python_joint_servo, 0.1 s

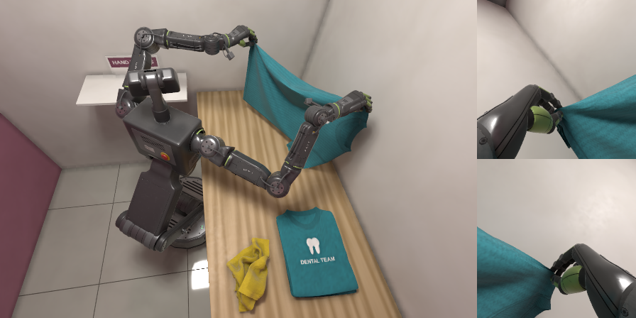R joints 130 98 -78 98 39 -60 15, 364 -706 456, 51 -68 -53, 53 -24 82, 0, tips 14 42 123, 21 57 126, 4 57 126, -12 49 122, -27 51 109. L joints 131 9 -99 85 43 -45 84, 561 -149 451, 70 -36 -61, -52 33 -79, 0, tips 20 -49 120, 24 -62 126, 4 -52 123, -13 -52 121, -27 -54 109. Torso joints 303. Base. Camera -452 -531 1020, 53 20 -82, 44 -89 7
right.servo_j([2.273, 1.710, -1.361, 1.706, 0.689, -1.042, 0.270])
right.gripper.move(0.000)
right.move_thumb(0.014, 0.042, 0.123)
right.move_index(0.021, 0.057, 0.126)
right.move_middle(0.004, 0.057, 0.126)
right.move_ring(-0.012, 0.049, 0.122)
right.move_little(-0.027, 0.051, 0.109)
left.servo_j([2.285, 0.155, -1.725, 1.490, 0.756, -0.788, 1.463])
left.gripper.move(0.000)
left.move_thumb(0.020, -0.049, 0.120)
left.move_index(0.024, -0.062, 0.126)
left.move_middle(0.004, -0.052, 0.123)
left.move_ring(-0.013, -0.052, 0.121)
left.move_little(-0.027, -0.054, 0.109)
torso.move(0.303)
base.move(0.000, 0.000, 0.000)

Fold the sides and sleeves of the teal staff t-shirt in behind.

right.servo_j([2.272, 1.710, -1.355, 1.713, 0.675, -1.052, 0.274])
right.move_thumb(0.018, 0.058, 0.117)
right.move_index(0.020, 0.043, 0.121)
right.move_middle(0.005, 0.050, 0.122)
left.servo_j([2.277, 0.150, -1.721, 1.468, 0.756, -0.763, 1.454])
left.move_thumb(0.021, -0.079, 0.101)
left.move_index(0.019, -0.034, 0.114)
left.move_middle(0.005, -0.046, 0.120)
left.move_little(-0.027, -0.055, 0.109)
